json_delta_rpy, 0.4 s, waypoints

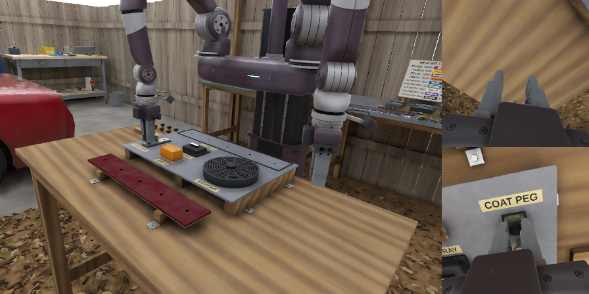R 302 -255 80, -1 0 -100, 0 -100 0, 18. L 247 345 132, 0 0 -100, -85 -53 0, 35. Base. Camera 838 573 413, -70 -63 -35, -68 73 5

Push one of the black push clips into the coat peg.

{"right": {"position": {"x": -0.7, "y": 0.2, "z": -15.5}, "rotation": {"roll": -0.1, "pitch": -0.1, "yaw": 0.0}, "grip": 0.00}, "left": {"position": {"x": -0.8, "y": 0.6, "z": 0.0}, "rotation": {"roll": 0.1, "pitch": 0.0, "yaw": 0.0}}}
